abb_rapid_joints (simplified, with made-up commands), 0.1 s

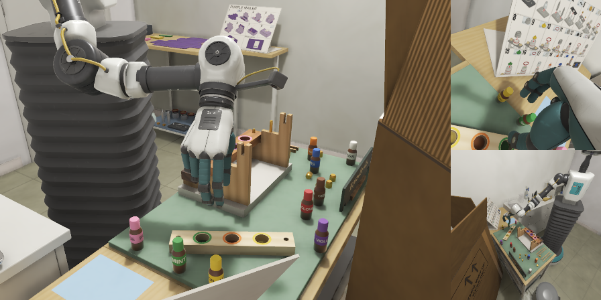R joints 17 35 76 -4 -95 93, 409 -592 167, 5 -2 -100, -23 -97 0, 51, tips 15 14 124, 24 80 125, 7 80 126, -10 41 66, -21 39 60. Torso joints 450. Base. Camera 440 -1154 513, -3 90 -43, 100 4 0
MoveAbsJ [17.3,35.0,75.5,-4.3,-94.6,92.9], v10, fine, tool0;
g_MoveTo 51.3;
Set_thumb [15.4,13.7,124.4];
Set_index [23.8,80.2,125.2];
Set_middle [6.8,79.8,125.6];
Set_ring [-9.7,40.7,66.2];
Set_little [-21.1,38.8,59.7];
Set_torso [450.1];
Set_base [0.0,0.0,0.0];

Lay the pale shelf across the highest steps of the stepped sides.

MoveAbsJ [11.6,31.2,75.2,-7.2,-81.1,95.5], v400, fine, tool0;
Set_ring [-9.8,40.7,65.7];
Set_little [-20.8,38.7,59.7];
Set_base [-0.1,0.0,0.0];
